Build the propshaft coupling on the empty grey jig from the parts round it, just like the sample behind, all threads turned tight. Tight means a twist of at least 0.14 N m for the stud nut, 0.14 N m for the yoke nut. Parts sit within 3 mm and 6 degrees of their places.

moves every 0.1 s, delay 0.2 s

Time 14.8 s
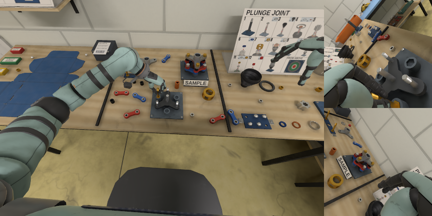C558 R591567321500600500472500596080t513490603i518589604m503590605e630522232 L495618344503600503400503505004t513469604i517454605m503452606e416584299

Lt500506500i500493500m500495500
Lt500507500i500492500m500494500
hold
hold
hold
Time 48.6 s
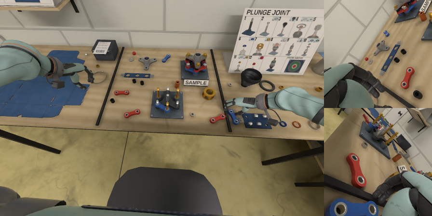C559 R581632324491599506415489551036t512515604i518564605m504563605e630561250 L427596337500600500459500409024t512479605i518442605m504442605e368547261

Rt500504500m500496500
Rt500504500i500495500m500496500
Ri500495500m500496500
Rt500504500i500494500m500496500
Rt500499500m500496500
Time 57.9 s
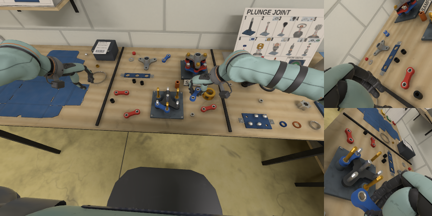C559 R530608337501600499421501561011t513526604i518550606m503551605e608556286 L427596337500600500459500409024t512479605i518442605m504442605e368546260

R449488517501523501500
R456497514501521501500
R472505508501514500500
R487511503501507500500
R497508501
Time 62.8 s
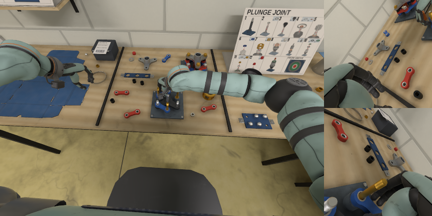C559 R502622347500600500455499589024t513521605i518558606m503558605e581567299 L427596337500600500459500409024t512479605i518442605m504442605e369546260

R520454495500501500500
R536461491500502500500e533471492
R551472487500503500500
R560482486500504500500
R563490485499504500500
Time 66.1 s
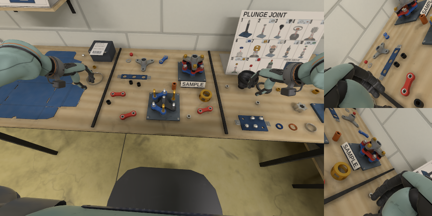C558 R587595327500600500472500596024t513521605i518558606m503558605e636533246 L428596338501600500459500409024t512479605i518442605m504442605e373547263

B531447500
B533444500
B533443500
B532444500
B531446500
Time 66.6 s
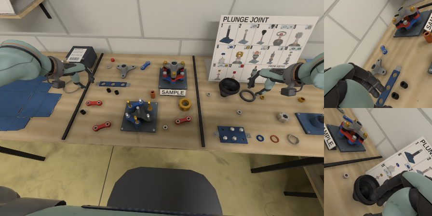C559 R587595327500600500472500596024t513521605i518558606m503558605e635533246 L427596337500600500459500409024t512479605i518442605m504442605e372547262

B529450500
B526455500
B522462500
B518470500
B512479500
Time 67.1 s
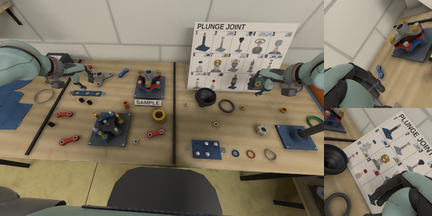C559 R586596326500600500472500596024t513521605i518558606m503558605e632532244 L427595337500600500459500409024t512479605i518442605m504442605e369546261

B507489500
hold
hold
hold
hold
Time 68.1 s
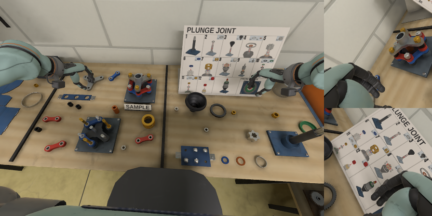C559 R586595326500600500472500596024t513521605i518558606m503558605e631533244 L427596337500600500459500409024t512479605i518442605m504442605e368547260

hold
L501503507500494500500t500501500i500498500m500499500
L502508516500487500500
L502513525500479500500
L503517532500472500500
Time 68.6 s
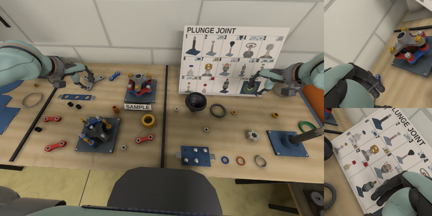C559 R587595327500600500472500596024t513521605i518558606m503558605e632533244 L427597340500600500465500406025t512479605i518442605m504442605e370551264

L503520538501468500500
L504522540501466501500
L504522541501465501500
L504522542501465501500
L504523542501465501500
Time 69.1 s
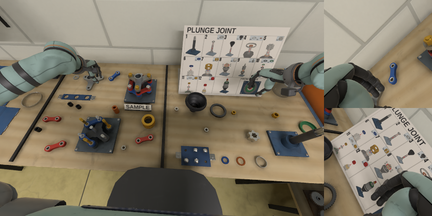C559 R587595326500600500472500596024t513521605i518558606m503558605e632533244 L429608359501600499520499402027t512480605i518441605m504441605e384567284

L504523540501465500500
L503521537501468500500
L502520531501473501500
L501518519501482501500
L500515508501491501500
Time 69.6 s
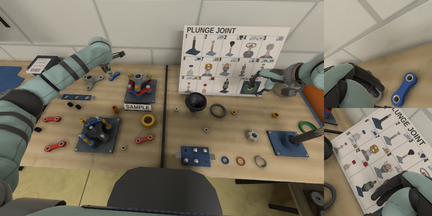C559 R587595326500600500472500596024t513521605i518558606m503558605e631532243 L431621381501600499573499432027t512480605i518440605m504441605e411574302

L500508501
hold
hold
hold
L499499499
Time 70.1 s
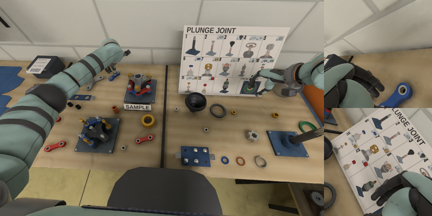C559 R587595326500600500472500596024t513521605i518558606m503558605e631532243 L432626385500600500581500442027t512480605i518440605m504441605e417575304

hold
L499502499
L499508500
L499512501
L499511500
L500507499
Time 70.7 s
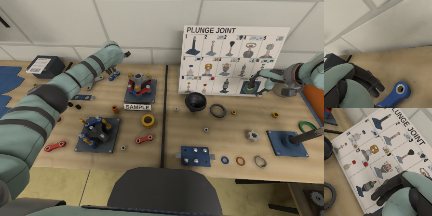C559 R586595326500600500472500596024t513521605i518558606m503558605e631532243 L431630386500600500581500442027t512480605i518440605m504441605e419576304

hold
hold
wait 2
L499499499t500496500i500503500m500503500
Lt500493500i500505500m500505500
hold
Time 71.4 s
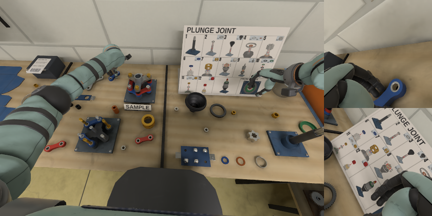C559 R586595326500600500472500596024t513521605i518558606m503558605e631532243 L431632386500600500581500442026t512480605i518441605m504442605e419577304

Lt500494500i500505500m500505500
Lt500499500i500505500m500505500
Li500505500m500505500
Lt500498500i500502500m500501500
Lt501492498i499502499m500500499
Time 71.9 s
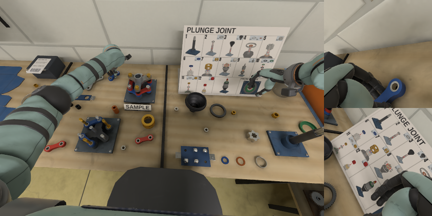C559 R586595326500600500472500596024t513521605i518558606m503558605e631532243 L431632386500600500581500442014t512475605i518448606m504448606e419577304

Lt501487496i499503498m500501498
Lt501486495i499506498m500503498
Lt501488496i500507498
Lm500505499
Lt501490497
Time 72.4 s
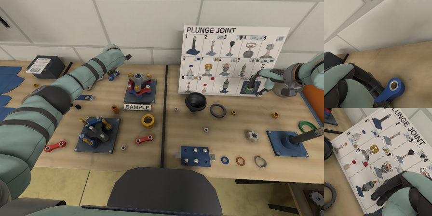C559 R586595326500600500472500596024t513521605i518558606m503558605e631532243 L432633386500600500581500442011t513471604i517447605m504447605e419577304

hold
hold
L500490498
L500480498
L499472499
L500468499
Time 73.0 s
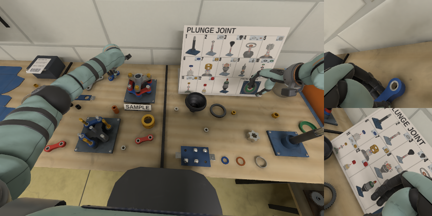C559 R586595326500600500472500596024t513521605i518558606m503558605e631532243 L432630385500600500581500442011t513472604i518448605m504448606e418576303

L499472498
L499481498e498491503
L500490499
hold
hold
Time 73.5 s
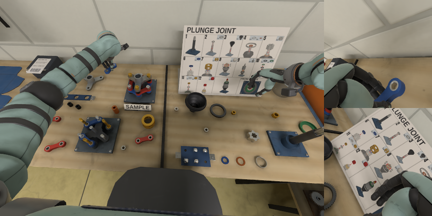C559 R586595326500600500472500596024t513521605i518558606m503558605e631532243 L432618386500600500581500442011t513472604i518448605m504448606e416572304

hold
hold
B497505500
B492514500
B486523500
B481532500
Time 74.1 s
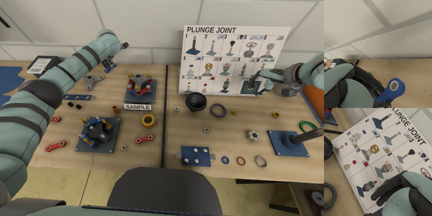C559 R586596326499600499472500596024t513521605i518558606m503558605e629532242 L431618385499600500581500442011t513472604i518448605m504448606e413572303

B476540500
Lt500489497m500504498 B472546501
B469551501
B467555500
B466556500
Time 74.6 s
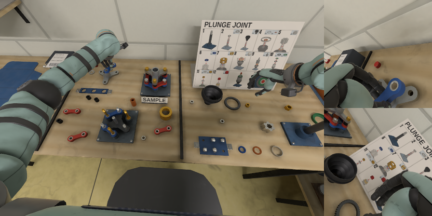C559 R586595326500600500472500596024t513521605i518558606m503558605e631532243 L431618385500600500581500442012t512472605i518448605m503448605e415572304

B466556501
B467555501
B470551500
L500498499 B473546500
B476539500
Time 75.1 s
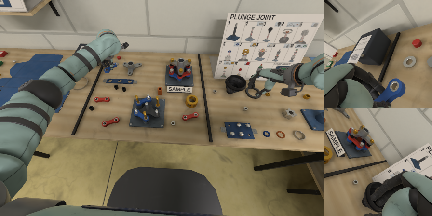C559 R587595326500600500472500596024t513521605i518558606m503558605e632533244 L432618386500600500581500442012t512472605i518448605m503448605e417572305

B481532500
B486523500
B492514500
hold
hold
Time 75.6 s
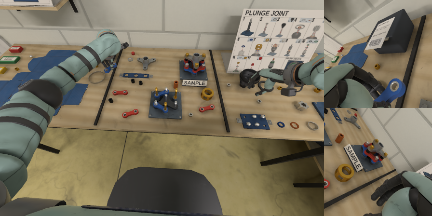C558 R587595327500600500472500596024t513521605i518558606m503558605e633533244 L432618386500600500581500442012t512472605i518448605m503448605e418572305

hold
hold
hold
hold
hold
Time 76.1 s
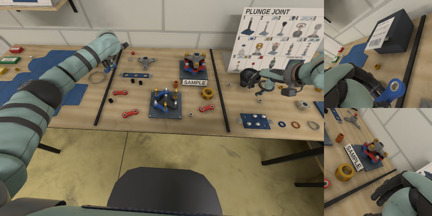C559 R586595326500600500472500596024t513521605i518558606m503558605e631532243 L431617385500600500581500442012t512472605i518448605m503448605e415572304

hold
hold
hold
L507496494500507500500
L515494489500514500500
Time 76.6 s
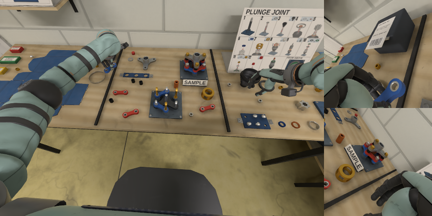C559 R586595326500600500472500596024t513521605i518558606m503558605e631532243 L432618385500600500581500442012t512472605i518448605m503448605e415572304

L525492484500523500500
L533491480500530500500
L539489477500534499500
L541489476500536499500
L541489475500537500500
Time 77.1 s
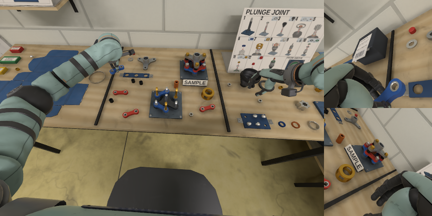C559 R587595326500600500472500596024t513521605i518558606m503558605e631532243 L447614377500600500547500412012t512472605i518448605m503448605e407574300

L541489476500537500500
L542489476499537500500e496495500
L542489476499537499500
L542488476499537499500
L542488476500538499500
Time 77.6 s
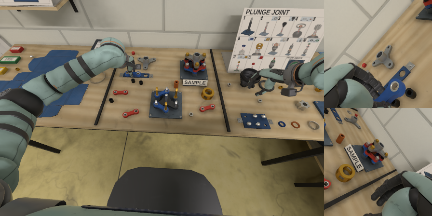C559 R586595326500600500472500596024t513521605i518558606m503558605e631532243 L469609364499600500480500402012t512472605i518448605m503448605e403573298

L541488476500538499500
L542488476500537499500
L542488476500537500500
L542488476499537500500
L542488476499537499500
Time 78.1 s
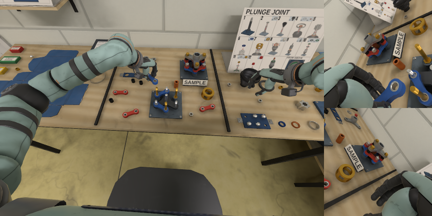C559 R587595326500600500472500596024t513521605i518558606m503558605e631532243 L492604351499600501421500438012t512472605i518448605m503448605e410572302

L541489476500537499500
L538495478500534499500
L534502480500530499500
L521509487500520500500
L509513493500509500500
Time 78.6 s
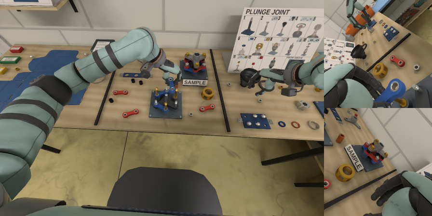C559 R586595326500600500472500596024t513521605i518558606m503558605e631532243 L513601339500600500400500499012t512472605i518448605m503448605e426571308

L502509497
hold
hold
hold
hold
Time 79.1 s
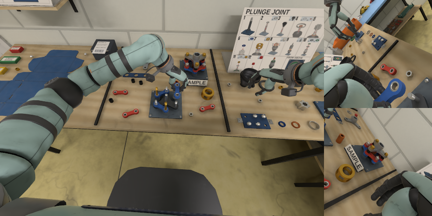C559 R586595326500600500472500596024t513521605i518558606m503558605e631532243 L516606337500600500400500507012t512472605i518448605m503448605e429574307

hold
hold
L498498499
hold
hold
hold
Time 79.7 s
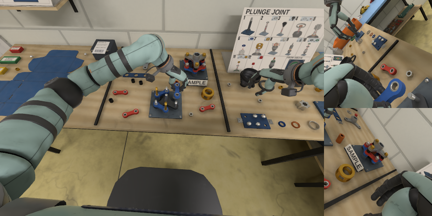C559 R586595326500600500472500596024t513521605i518558606m503558605e631532243 L516606337500600500400500507012t512472605i518448605m503448605e429574307

L499500498499501500500
L498503498
L498508499
L499512499500500499500
L499514498
L499514499
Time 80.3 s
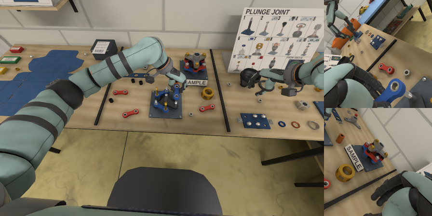C559 R586595326500600500472500596024t513521605i518558606m503558605e631532243 L515610337500600499400500508012t512472605i518448605m503448605e429576306

L499514499
L499515499
L499515499
L499515499
L499513499
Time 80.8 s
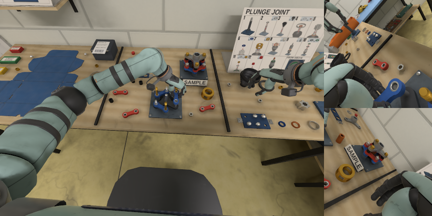C559 R586595326500600500472500596024t513521605i518558606m503558605e631532243 L515619337501600499400501508012t512472605i518448605m503448605e430581304

L499511499
L498506498
hold
L499498499
hold
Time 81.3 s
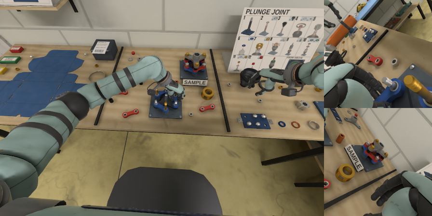C559 R586595326500600500472500596024t513521605i518558606m503558605e631532243 L515624337501600499400501508011t512472605i518448605m503448605e430584303

Lt500492498i499506498m500503499
Lt500497499i500502499m500501499
Lt500501500i500499500m500499500
Lt500501500i500499500m500499500
Lt500502500i500498500m500498500
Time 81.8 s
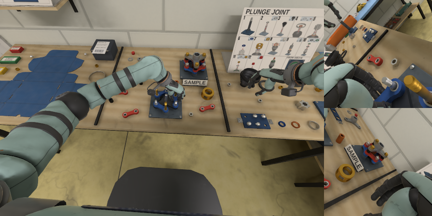C559 R586595326500600500472500596024t513521605i518558606m503558605e631532243 L515624337501600499400501508013t512473605i518447605m503447605e430584303

Lt500502500i500497500m500497500
L499498499t500506500i500495500m500495500
Li500497500m500497500
Lt501504500
hold
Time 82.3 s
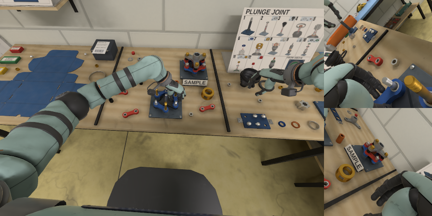C559 R586595326500600500472500596024t513521605i518558606m503558605e631532243 L515624337501600499400501508023t512478605i518442605m503442605e430584303

hold
Lt501500499
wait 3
L498488499t500503500i500499500m500499500
L498476499t500504501
L497463499500499500500e498485507
L494454500500496500500t500501501
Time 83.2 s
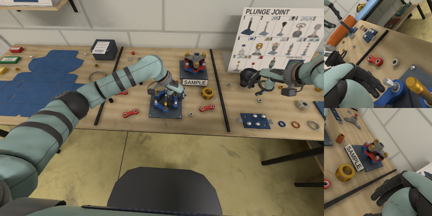C559 R586595326500600500472500596024t513521605i518558606m503558605e631532243 L515621337500600499400500508025t513479604i518442605m503442605e430581304

L481458504500487500500
L465468508500478500500t500499500
L454486511500471500500
L450502512499467500500
L449510512499466500500
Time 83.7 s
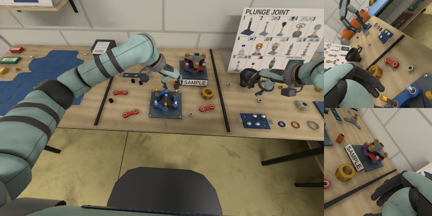C559 R586595326500600500472500596024t513521605i518558606m503558605e631532243 L504602340500600500401500483027t513481605i518441605m503441605e415572304

L449511512500466500500
L449510512500466501500
L449510512500466501500e474503480
L449510512500466500500
L449511512500466500500
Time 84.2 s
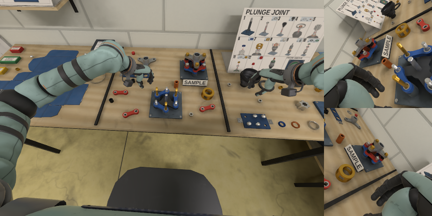C559 R587595326500600500472500596024t513521605i518558606m503558605e631533243 L477608348500600499432500427027t513480605i518441605m503441605e396573293

L449512512500466501500
L451515512500468501500
L461522510500474501500
L472529507500481501500
L485527503500489501500
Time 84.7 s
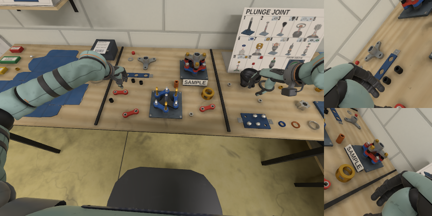C559 R587595326500600500472500596024t513521605i518558606m503558605e631532243 L450615355501600500486500401027t513480605i518441605m503441605e388574285

L495520500
L500510499
hold
hold
hold
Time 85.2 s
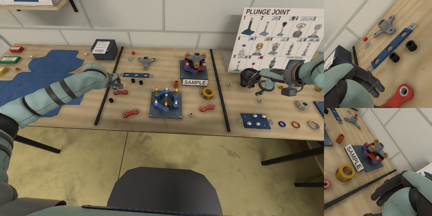C559 R587595326500600500472500596024t513521605i518558606m503558605e631532243 L445626356500600499500499400027t513480605i518441605m503441605e389579283

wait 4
L501505499501499499500
L501512498
L500512498
L499510499
hold
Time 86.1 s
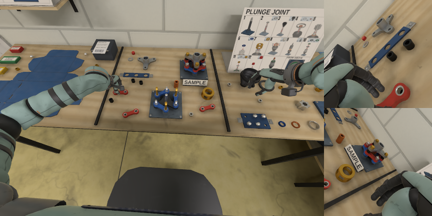C559 R587595326500600500472500596024t513521605i518558606m503558605e631532243 L445630356501600500501500400027t513480605i518441605m503441605e389581282

L500501499
hold
hold
Lt500496500i500503500m500503500
Lt500494500i500505500m500505500
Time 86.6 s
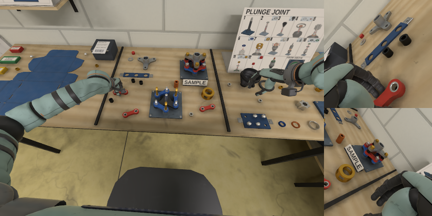C559 R587595326500600500472500596024t513521605i518558606m503558605e631532243 L445632356501600500501500400026t513480605i518441605m503441605e390582282

Lt500494500i500505500m500505500
Lt500495500i500506500m500505500
Lt500495500i500506500m500505500
Lt500495500i500506500m500505500
Lt500497499i500502499m500501499
Lt500493497i500504498m500501498
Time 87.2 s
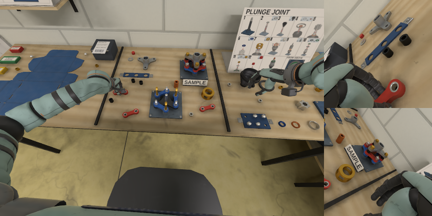C559 R587595326500600500472500596024t513521605i518558606m503558605e631532243 L445632356501600500501500400013t513474605i518448606m503448606e390582282

Lt501489496i499506497m500502498
Lt501488496i499507498m500503499
hold
Li500507498
hold
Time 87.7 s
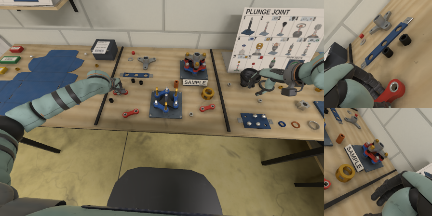C559 R587595326500600500472500596024t513521605i518558606m503558605e631532243 L445632356501600500501500400012t513473604i517448606m503448605e390582282

hold
L499487499
L500474499
L503460498
L508450498500502500500
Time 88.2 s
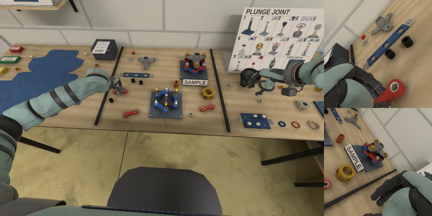C559 R587595326500600500472500596024t513521605i518558606m503558605e631532243 L445627356501600500501500400012t513473604i518449606m503448605e389580282

L523452496500506500500
L539460494500510500500
L552474493500514500500
L559486492500516500500
L561491491500517500500
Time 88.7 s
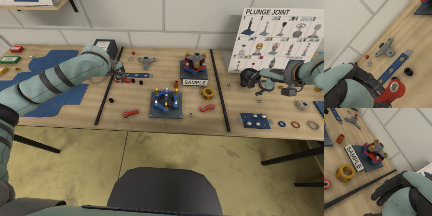C559 R587595326500600500472500596024t513521605i518558606m503558605e632532243 L461607354500600500487501401012t513473604i518449606m503448605e394573292

L560493491500517500500
L560494491500516499500
L560494491500516499500
L555495492500515499500
L547498493500513499500
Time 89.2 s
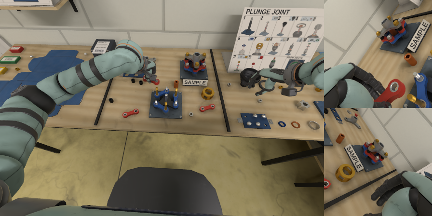C559 R586595326500600500472500596024t513521605i518558606m503558605e631532243 L495604349500600500457500410012t513473604i518449606m503448605e415574303

L533503495501509500500
L518507496501506499500
L506504497
L500500499
hold
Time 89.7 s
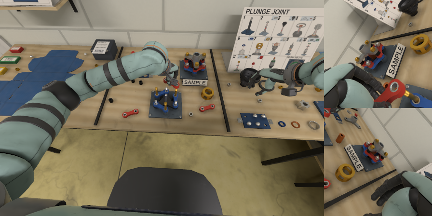C559 R586595326500600500472500596024t513521605i518558606m503558605e631532243 L510606347500600500443500418012t513473604i518449606m503448605e426576306

L499498499
hold
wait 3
L498498499t501490497i499508497m501504498
hold
hold
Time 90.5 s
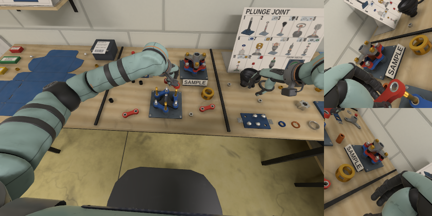C559 R586595326500600500472500596024t513521605i518558606m503558605e631532243 L510606347501600500444501417012t513473604i518449606m503448605e426576306

hold
L499501499
L499504499
L499508498
L499512498
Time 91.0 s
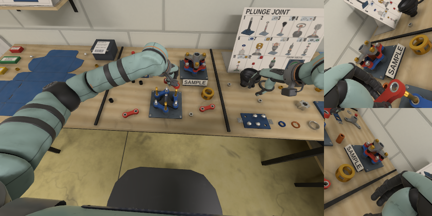C559 R586595326500600500472500596024t513521605i518558606m503558605e631532243 L510607347501600500444501417011t513473604i517449605m504448605e426577306

L499515499
L499516499
L499516499
L499515499
L499514499
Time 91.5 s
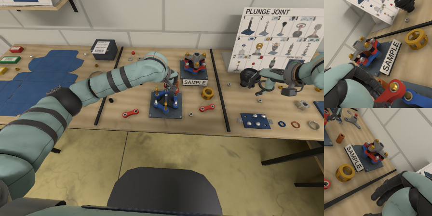C559 R586595326500600500472500596024t513521605i518558606m503558605e631532243 L510615347501600500444501417011t513473604i517449605m504448605e426581303

L499512499
L498506499
hold
hold
Lt501492498i500505498m500502499
